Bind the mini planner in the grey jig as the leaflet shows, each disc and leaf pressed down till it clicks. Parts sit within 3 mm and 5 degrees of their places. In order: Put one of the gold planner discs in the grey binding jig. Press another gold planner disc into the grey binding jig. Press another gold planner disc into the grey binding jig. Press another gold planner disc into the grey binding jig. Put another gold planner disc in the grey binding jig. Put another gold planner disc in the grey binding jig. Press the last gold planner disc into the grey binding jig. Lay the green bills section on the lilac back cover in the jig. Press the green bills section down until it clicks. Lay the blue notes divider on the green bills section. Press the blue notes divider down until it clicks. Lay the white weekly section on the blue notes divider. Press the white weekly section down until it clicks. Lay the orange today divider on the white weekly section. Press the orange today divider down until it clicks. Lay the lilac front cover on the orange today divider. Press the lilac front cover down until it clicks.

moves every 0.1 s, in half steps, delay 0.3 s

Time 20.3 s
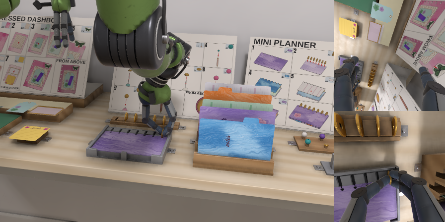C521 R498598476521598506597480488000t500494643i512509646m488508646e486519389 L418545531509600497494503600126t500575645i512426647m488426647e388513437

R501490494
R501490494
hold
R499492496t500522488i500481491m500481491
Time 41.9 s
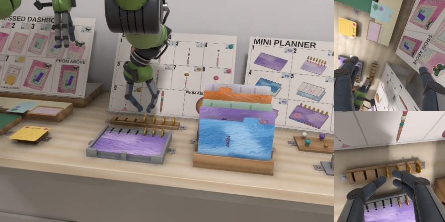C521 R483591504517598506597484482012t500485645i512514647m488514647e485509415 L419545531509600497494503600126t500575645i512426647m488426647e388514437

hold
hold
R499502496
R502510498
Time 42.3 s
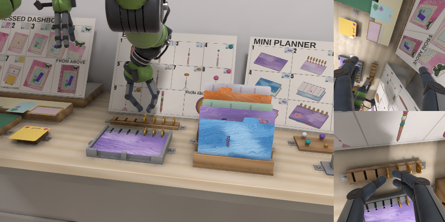C521 R483591505516598506597485482012t500485645i512514647m488514647e485508415 L419545532509600497494503600126t500575645i512426647m488426647e388514437

R502522498
R502530498502500500500
R499530496
R499524496
hold
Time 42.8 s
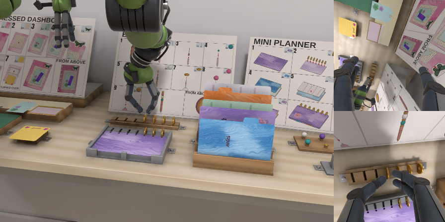C521 R483592504516598506597485482012t500485645i512514647m488514647e485508416 L419545531509600497494503600126t500575645i512426647m488426647e388514437

hold
hold
Rt500504500i500495500m500495500
Rt500505500
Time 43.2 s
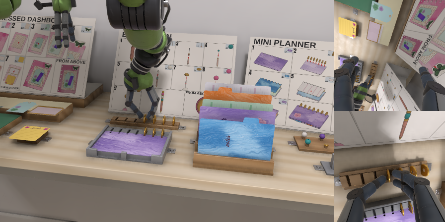C521 R483597504517598506597485482012t500485645i512514647m488514647e485507417 L419545532509600497494503600126t500575645i512426647m488426647e388514437

Ri500495500m500495500
Rt500505500i500494500m500494500
Rt500505500i500494500m500494500
Rt500505498i500496498m500496498
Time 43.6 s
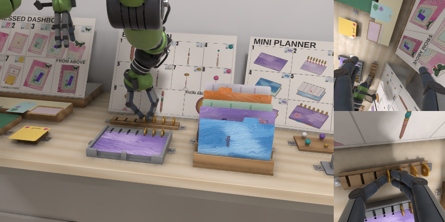C521 R483597504517598506597485482005t500488645i512510647m488510647e485507417 L419545531509600497494503600126t500575645i512426647m488426647e388514437

Rt500516491i500488493m500488493
Rt500526483i500480488m500480488
Rt500528482i500477487m500477487
R500488498
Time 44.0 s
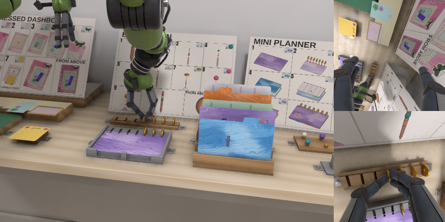C521 R483597504517598506597485482001t500490646i512508647m488508647e485507417 L419545531509600497494503600126t500575645i512426647m488426647e388514437

R499478494
R497460482t500525484
R495448462
R489450429
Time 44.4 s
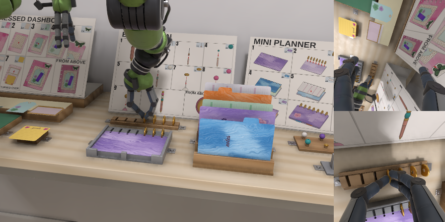C521 R484596504517598506597485482000t500493644i512508646m488508646e485507417 L419545532509600497494503600126t500575645i512426647m488426647e388514437

R484464395
R481488379
R482506383
R487518411
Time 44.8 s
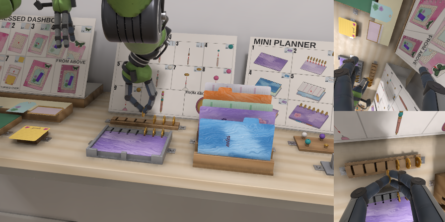C521 R482589498516598507597485482000t500493644i512507646m488508646e484512409 L419545532509600497494503600126t500575645i512426647m488426647e388514437

R491522443
R496518470
R498510488
hold
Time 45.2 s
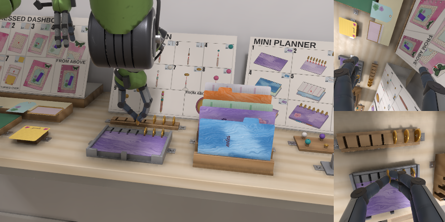C521 R480590481517598507597485482000t500493644i512507646m488508646e482519389 L419545531509600497494503600126t500575645i512426647m488426647e388514437

hold
hold
hold
hold
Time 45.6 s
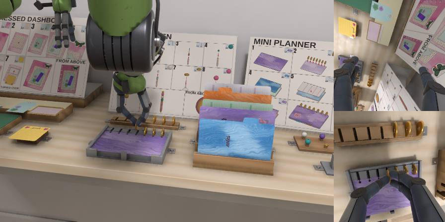C521 R479592479517598506597485482000t500493644i512507646m488508646e482520386 L419545532509600497494503600126t500575645i512426647m488426647e388514437

hold
R500502498499498496500
R498506498499498492500
R498514498498496488500
R498520498498498488500
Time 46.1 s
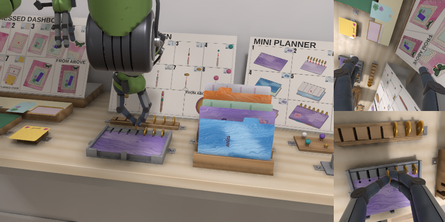C521 R479592478517598506597485482000t500493644i512507646m488508646e482520386 L419545531509600497494503600126t500575645i512426647m488426647e388514437

R498528498
R500532498
R502532498500500498500t500525485i500476487m500476487
R502528498
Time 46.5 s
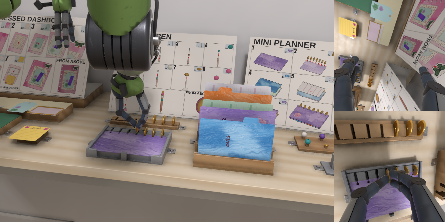C521 R479594479522597505596479484000t500493644i512507646m488508646e482520387 L419545531509600497494503600126t500575645i512426647m488426647e388514437

R502522498
R504524497
Rt500525484i500477487m500476487
R504522497
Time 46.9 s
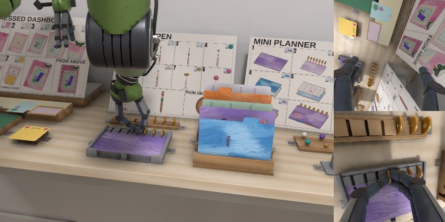C521 R479598479524597505596478484000t500493643i512508646m488508646e481519389 L419545531509600497494503600126t500575645i512426647m488426647e388513437

R504514497
R503502495
R503494495
R501488496
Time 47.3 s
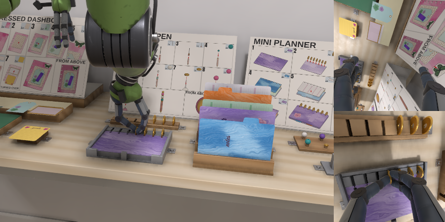C521 R479598479524597505596477484000t500495642i512509646m488509646e481519390 L419545531509600497494503600126t500575645i512426647m488426647e389513437

R501488496
hold
hold
hold
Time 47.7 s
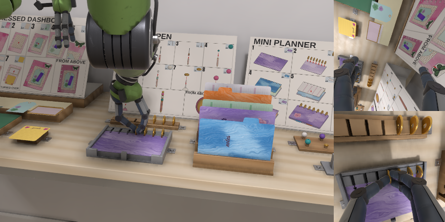C521 R479597479524597505596477484000t500494643i512508646m488509646e481520389 L419545532509600497494503600126t500575645i512426647m488426647e388514437

R500496498
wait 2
R500504498
R500510498t500519489i500482491m500482491
R500510498t500507497i500494498m500494498
Rt500499500i500501500m500501500
